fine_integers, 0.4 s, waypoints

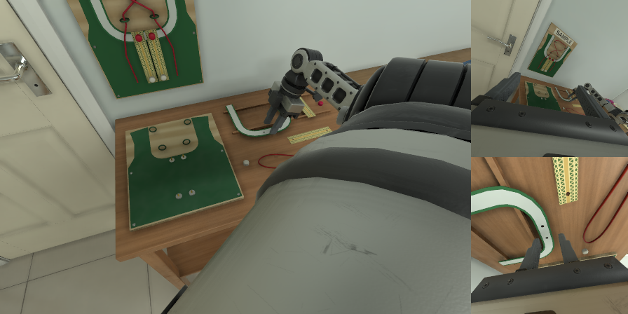R 320 -534 841, 19 28 -94, -83 55 0, 36. L 398 93 1147, 55 -83 -7, -78 -54 32, 110. Base. Head -52 52. Camera 86 -59 1343, 38 -48 -79, -78 -62 0
32030,-53375,84130,-13367,24920,2330,3600,39838,9330,114695,17366,-5915,13521,11000,0,0,0,-9024,9072

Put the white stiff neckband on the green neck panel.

32281,-53583,83813,-13364,24921,2368,3200,39847,9325,114689,17368,-5914,13520,11000,-7,-3,-2,-9007,9062
